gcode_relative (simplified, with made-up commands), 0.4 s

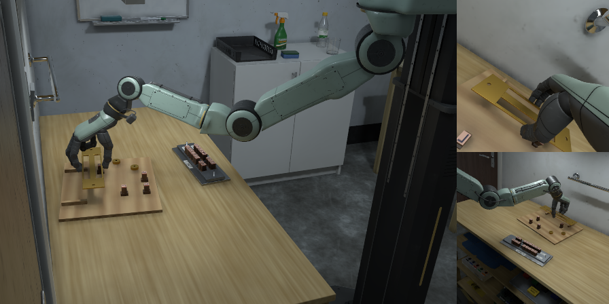R 810 -273 76, 3 0 -100, 100 0 3, 55, tips 20 19 149, 30 92 150, 8 93 150, -13 49 69. Base. Camera 795 1110 774, -26 -86 -43, -96 26 4

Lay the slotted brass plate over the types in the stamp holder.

G91 G1 X-40.9 Y-10.2 Z1.2 A-0.4 B0.1 C0.9 S40.1
M100 (ring) 0.0 2.3 -1.4
